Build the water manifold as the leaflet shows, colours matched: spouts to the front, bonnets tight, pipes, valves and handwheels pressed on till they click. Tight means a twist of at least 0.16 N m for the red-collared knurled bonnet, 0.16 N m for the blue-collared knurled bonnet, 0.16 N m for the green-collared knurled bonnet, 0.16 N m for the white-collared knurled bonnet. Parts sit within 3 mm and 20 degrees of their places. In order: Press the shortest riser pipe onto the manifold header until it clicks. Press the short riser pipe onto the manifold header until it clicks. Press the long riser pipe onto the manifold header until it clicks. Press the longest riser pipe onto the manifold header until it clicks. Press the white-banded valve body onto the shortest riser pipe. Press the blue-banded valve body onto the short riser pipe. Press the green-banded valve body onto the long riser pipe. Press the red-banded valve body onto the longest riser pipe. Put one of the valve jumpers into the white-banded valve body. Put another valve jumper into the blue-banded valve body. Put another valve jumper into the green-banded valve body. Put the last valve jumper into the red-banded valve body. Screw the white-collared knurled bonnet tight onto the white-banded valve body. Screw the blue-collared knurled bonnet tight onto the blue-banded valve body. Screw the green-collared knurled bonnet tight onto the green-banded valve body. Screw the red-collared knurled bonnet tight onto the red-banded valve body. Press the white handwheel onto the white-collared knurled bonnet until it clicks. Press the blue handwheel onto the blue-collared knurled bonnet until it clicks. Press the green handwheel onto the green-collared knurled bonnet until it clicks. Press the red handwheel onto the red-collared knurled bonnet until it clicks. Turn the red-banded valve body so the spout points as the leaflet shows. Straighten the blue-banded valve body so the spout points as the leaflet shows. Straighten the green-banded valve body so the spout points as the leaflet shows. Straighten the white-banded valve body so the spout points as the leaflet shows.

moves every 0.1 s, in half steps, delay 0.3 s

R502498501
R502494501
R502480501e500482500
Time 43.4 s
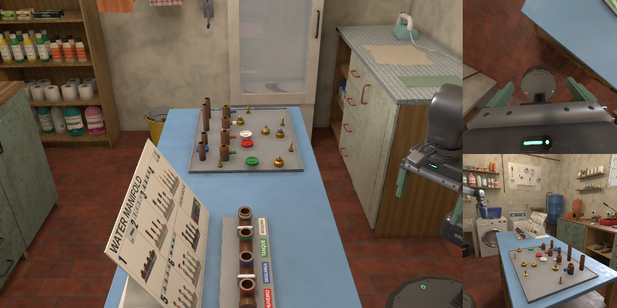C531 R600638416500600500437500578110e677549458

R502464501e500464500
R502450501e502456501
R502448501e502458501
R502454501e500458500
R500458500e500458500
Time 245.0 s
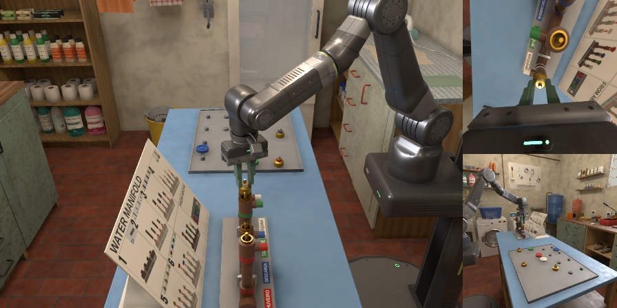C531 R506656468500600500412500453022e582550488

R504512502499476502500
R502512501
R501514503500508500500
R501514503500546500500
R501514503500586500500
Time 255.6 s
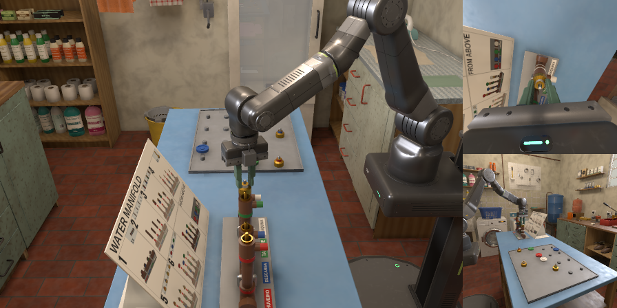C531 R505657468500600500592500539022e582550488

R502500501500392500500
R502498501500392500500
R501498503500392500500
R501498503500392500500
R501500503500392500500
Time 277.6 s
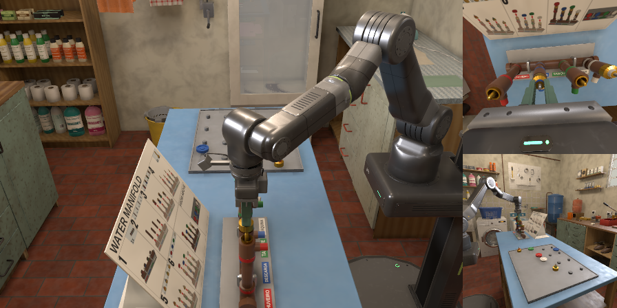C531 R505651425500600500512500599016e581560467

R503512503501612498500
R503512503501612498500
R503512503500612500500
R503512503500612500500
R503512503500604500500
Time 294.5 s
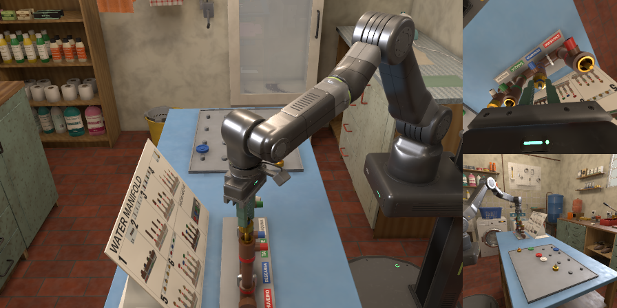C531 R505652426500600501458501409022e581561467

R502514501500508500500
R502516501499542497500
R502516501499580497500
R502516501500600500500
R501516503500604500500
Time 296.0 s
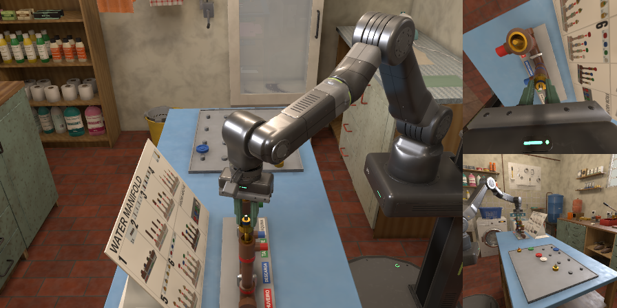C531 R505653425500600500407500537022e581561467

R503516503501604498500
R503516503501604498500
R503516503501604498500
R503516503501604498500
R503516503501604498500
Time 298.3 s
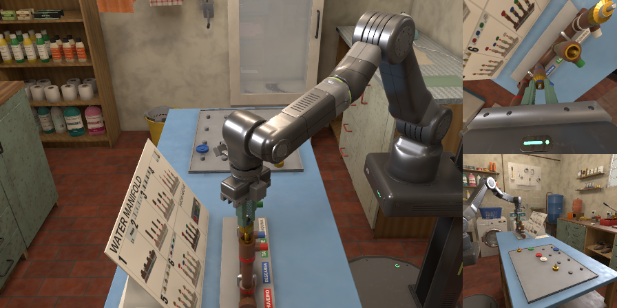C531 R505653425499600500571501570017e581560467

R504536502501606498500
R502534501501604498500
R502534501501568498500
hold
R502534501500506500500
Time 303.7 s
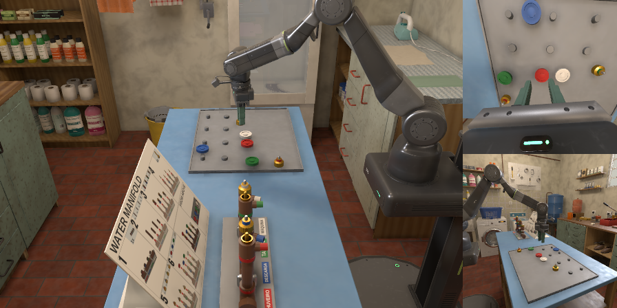C531 R506668584500600499486501599034e571558542

R502520605502468501500
R502522605502468501500
R503526597500468500500
R502524568500476500500
R502518538502486501500
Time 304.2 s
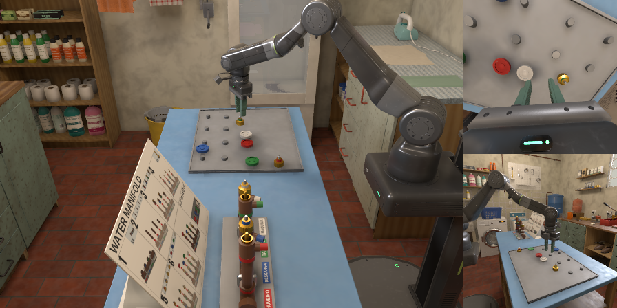C531 R506674613500600500456500590034e566570559

R501508513
hold
hold
hold
hold
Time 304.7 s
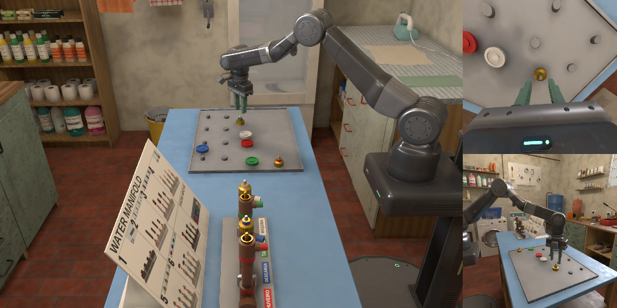C531 R506680629500600500440500580034e564580569

hold
R502496494
hold
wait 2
R501518498
R500536500
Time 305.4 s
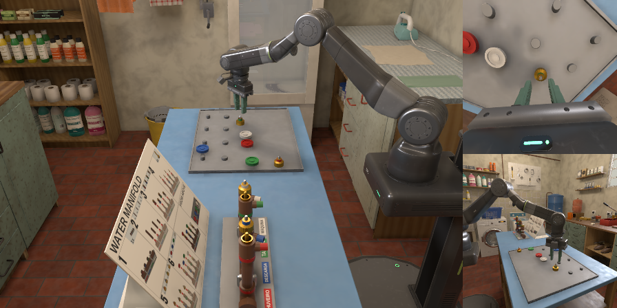C531 R506679629500600500441500580034e564580569

R500538500
R502528501
R503520499
R503518499
hold
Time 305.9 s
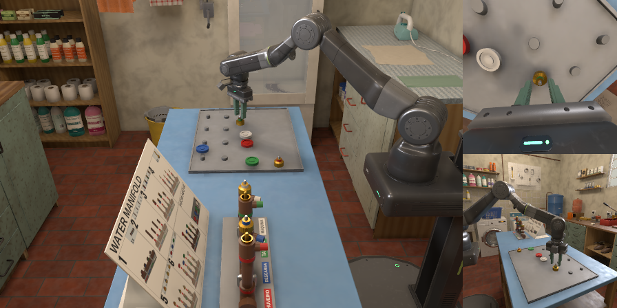C531 R506686629501600500441500580034e563583570

R502502496
hold
R501498498500500500466
hold
R503498499
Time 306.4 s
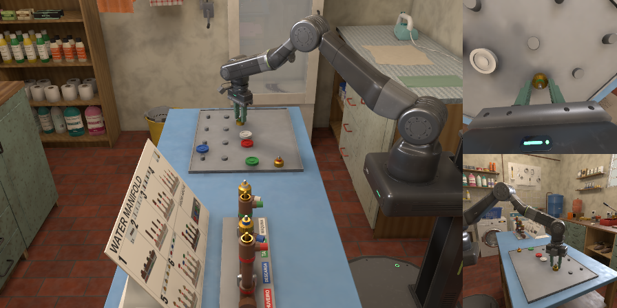C531 R506690629500600500441500580034e562585570

hold
hold
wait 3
R503486499
R502472496500498500500
R502454484500490500500
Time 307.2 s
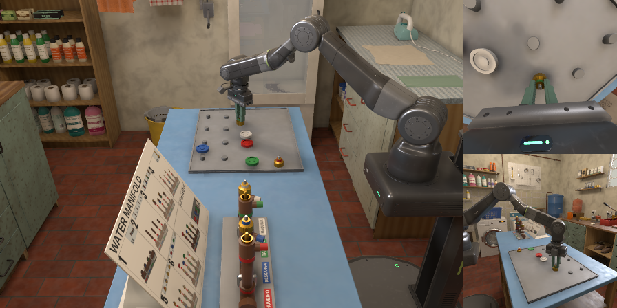C531 R506690629500600500441500581017e562585570

R501444466500480500500
R503446436500472500500
R504460411500466500500
R503468398500464500500
R504470396500464500500
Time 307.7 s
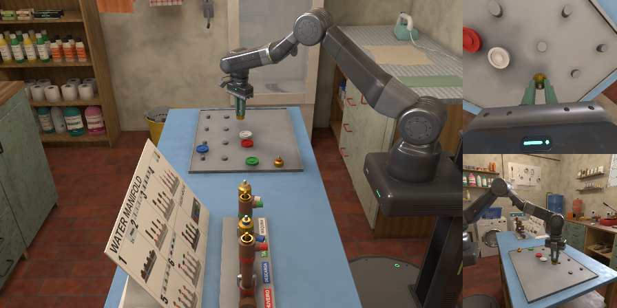C531 R506681626500600500435500576017e564579567

R504470396500466500500
R504468396500466500500
R504468396498464499500
R504470396498464499500
R503470398500466500500
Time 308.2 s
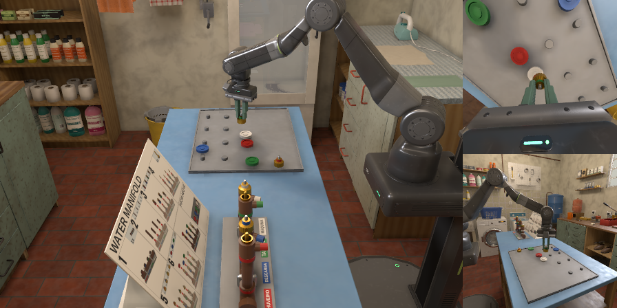C531 R507672597500600501412500548017e568564551

R503470398500466500500
R506470396498466499500
R504470396498466499500
R504470396500464500500
R504470396500464500500
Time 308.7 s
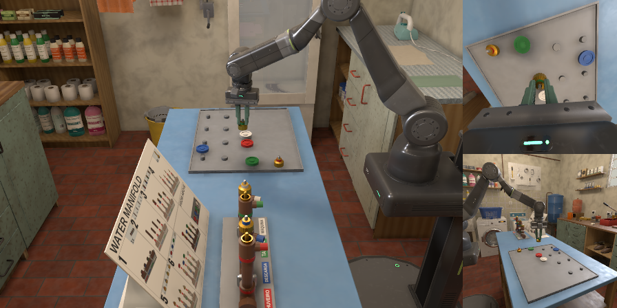C531 R507665572500600501402500520017e574553535

R505470398499466502500
R505470398497466501500
R503470398498466499500
R503470398500464500500
R503470398500464500500
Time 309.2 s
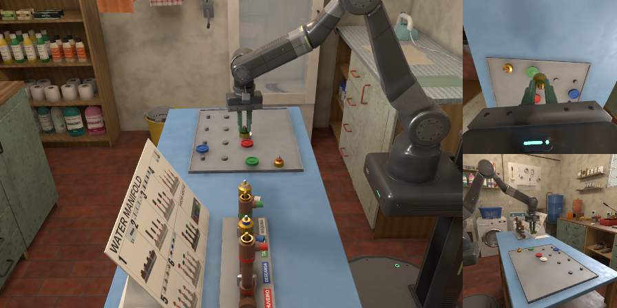C531 R508657542500600501401500484017e581546521

R505470398498466499500
R503470398498466499500
R503470398500466500500
R505472398500466500500
R504472400498464499500
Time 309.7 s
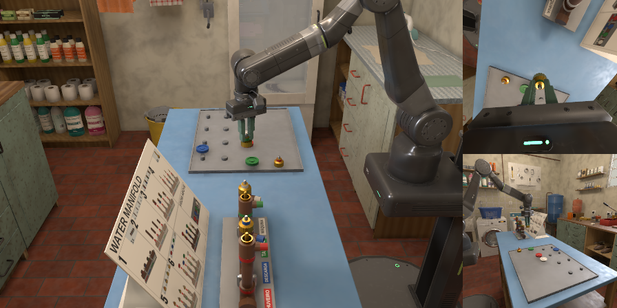C531 R508649514500600500412500453017e587543510

R503470399497464501500
R504470400498466499500
R505470398500466500500
R503472398500466500500
R504472400498464499500
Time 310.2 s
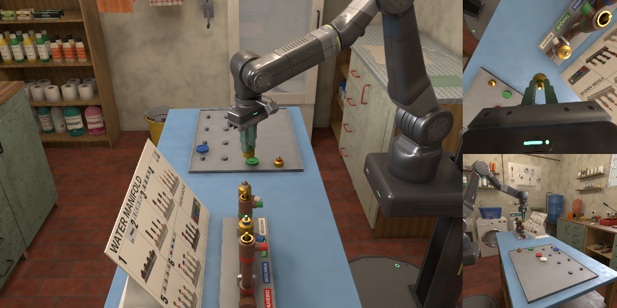C531 R509641486500600500432500427017e591542500

R504472400497464501500
R504484400497466501500
R505500405500468500500
R503512430500476500500
R503514462498484499500
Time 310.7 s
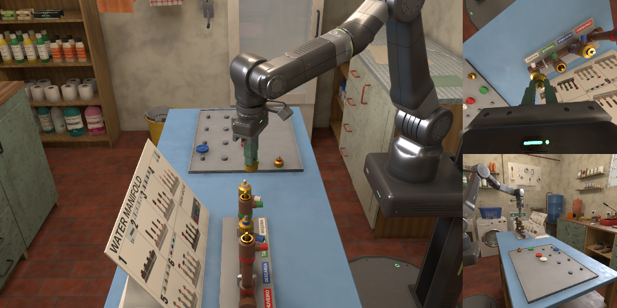C531 R509634459500600500459500409017e592544489

R503506488
R503500499
R504498502499500502500
hold
hold
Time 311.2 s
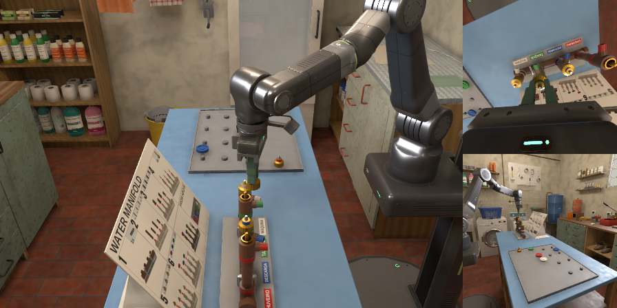C531 R510637445501600500475500403017e589548481

hold
R501498503
R500498504
R501498507
hold
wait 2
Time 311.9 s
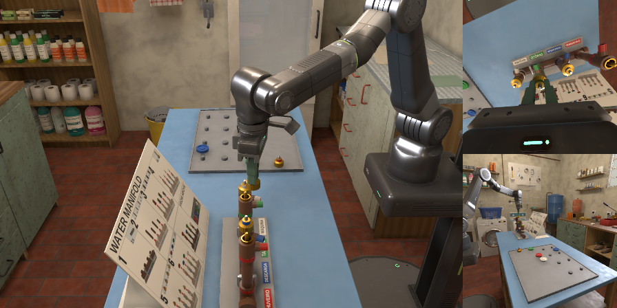C531 R510637445500600500475500403017e590548481

R484508507
R470520509
R475526507
R494524504
R503520503
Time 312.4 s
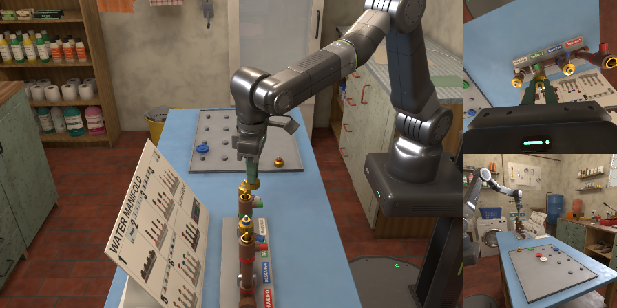C531 R508638446500600500475500403017e589548481

R503520503
R501522503
R502520501
R503512503
hold
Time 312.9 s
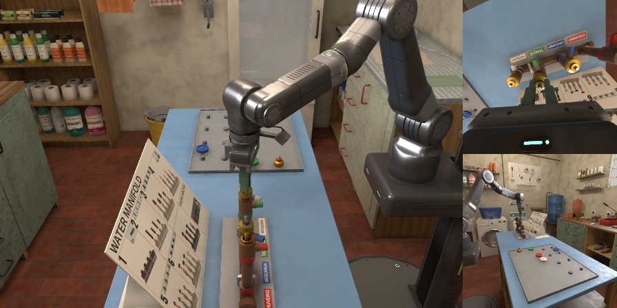C531 R505645447500600500475500403017e585551480

R501512503
hold
R501512503501508498500
R503514503501546498500
R503514503500586500500
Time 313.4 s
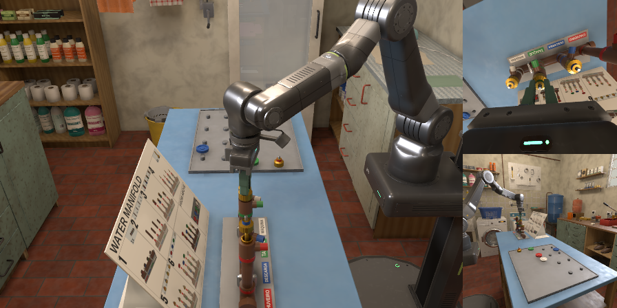C531 R505646447499600499475499403017e584552480

R503512503500606500500
R502512501501612498500
R502512501501612498500
R501512503501612498500
R501512503500612500500
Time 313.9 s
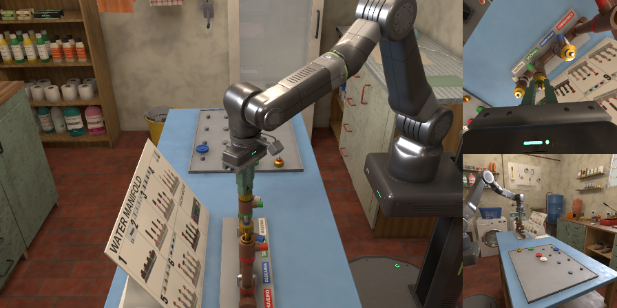C531 R505646447499600500430499429017e584552480

R501512503500612500500
R501512503500612500500
R501512503500612500500
R501512503500612500500
R501512503500612500500
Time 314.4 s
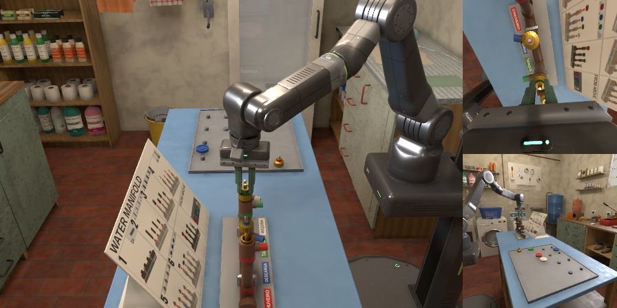C531 R505646447500600500401500514016e584552479

R501512503500612500500
R501512503500612500500
R501512503500612500500
R500512504500612500500
R500512504500612500500
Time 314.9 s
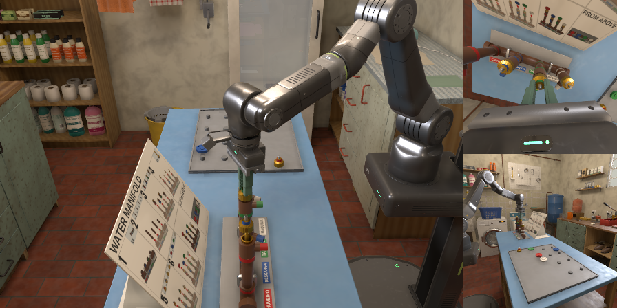C531 R505646447500600500471500596016e584552479

R501512503500612500500
R501512503500612500500
R501512503500612500500
R501512503500612500500
R501512503500612500500
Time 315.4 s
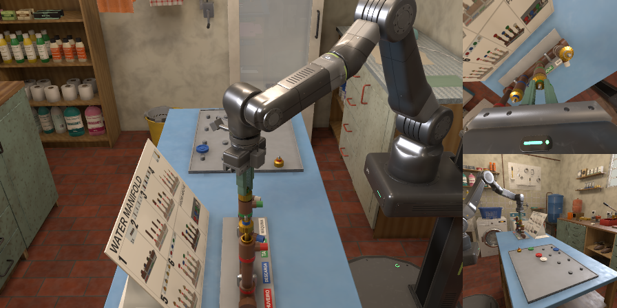C531 R505646447500600500567500574016e584552480

R501512503500612500500
R501512503500604500500
R501512503500566500500
R501512503500526500500
hold
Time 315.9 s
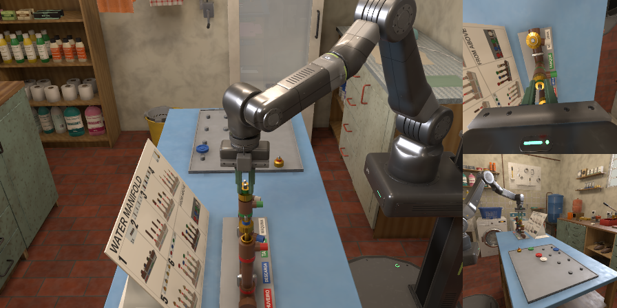C531 R505647447500600500598500480016e584552480

hold
R503512503500500500510
R503512503500500500506
hold
R501512503
hold
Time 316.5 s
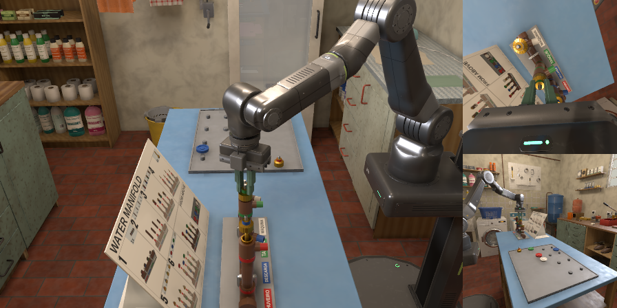C531 R505647447500600499588500453016e584552480

hold
hold
R501506503
R501500503
R501496503
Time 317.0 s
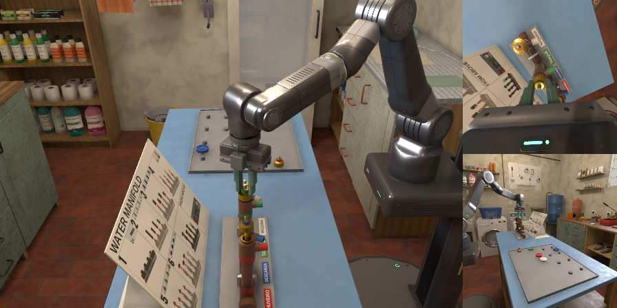C531 R505647447500600499588500453023e584552480

R501490503502492501500
R501490503502454501500
R504494502500414500500
R504498502500394500500
R502498501500390500500
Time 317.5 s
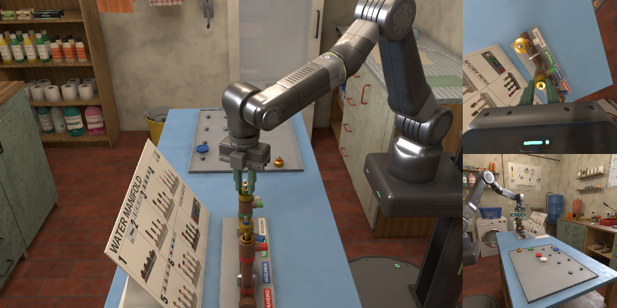C531 R505646447500600500591500458022e584552480

R501498503500390500500
R503498503498390499500
R503498503498390499500
R502500501500390500500
R502500501500390500500
